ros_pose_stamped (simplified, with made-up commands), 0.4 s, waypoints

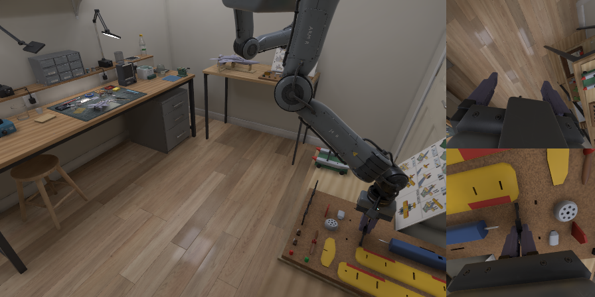R 175 -471 885, 0 0 -100, -61 79 0, 10. L 448 383 1144, 0 0 -100, 0 -100 0, 94. Base. Camera -464 -789 1534, 33 77 -55, 92 -38 1
right_pose: {position: {x: 0.1752, y: -0.4713, z: 0.8849}, orientation: {x: 0.322, y: -0.947, z: 0.001, w: 0.000}}
right_gripper: {position: 0.0105}
left_pose: {position: {x: 0.4484, y: 0.3830, z: 1.1444}, orientation: {x: -1.000, y: 0.000, z: 0.000, w: 0.000}}
left_gripper: {position: 0.0940}
base: {forward: 0.0000, left: 0.0000, turn_left: 0.000}

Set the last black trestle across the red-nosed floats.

right_pose: {position: {x: 0.1751, y: -0.4713, z: 0.8939}, orientation: {x: 0.326, y: -0.945, z: 0.001, w: 0.000}}
right_gripper: {position: 0.0000}
left_pose: {position: {x: 0.4484, y: 0.3829, z: 1.1444}, orientation: {x: -1.000, y: 0.000, z: 0.000, w: 0.000}}
base: {forward: 0.0000, left: 0.0001, turn_left: 0.000}
